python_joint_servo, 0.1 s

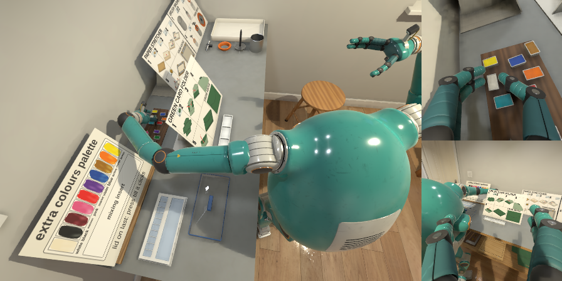R joints 36 56 39 129 139 -77 63, 292 -198 388, 3 99 -11, 99 -1 12, 126, tips 0 -75 146, 12 74 147, -12 74 147. L joints 29 76 -2 52 113 -59 10, 542 649 34, 67 -25 -70, -55 -80 -23, 22, tips 0 20 145, 12 -19 146, -12 -19 146. Torso joints 433. Base. Camera -211 409 847, 54 -5 -84, -19 -98 -7
right.servo_j([0.623, 0.980, 0.678, 2.257, 2.431, -1.342, 1.103])
right.gripper.move(0.126)
right.move_thumb(0.000, -0.075, 0.146)
right.move_index(0.012, 0.074, 0.147)
right.move_middle(-0.012, 0.074, 0.147)
left.servo_j([0.508, 1.327, -0.037, 0.905, 1.975, -1.026, 0.173])
left.gripper.move(0.022)
left.move_thumb(0.000, 0.020, 0.145)
left.move_index(0.012, -0.019, 0.146)
left.move_middle(-0.012, -0.019, 0.146)
torso.move(0.433)
base.move(0.000, 0.000, 0.000)

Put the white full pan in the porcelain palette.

right.servo_j([0.627, 0.984, 0.680, 2.257, 2.433, -1.340, 1.106])
left.servo_j([0.505, 1.327, -0.050, 0.907, 1.987, -1.012, 0.170])
left.gripper.move(0.023)
torso.move(0.432)
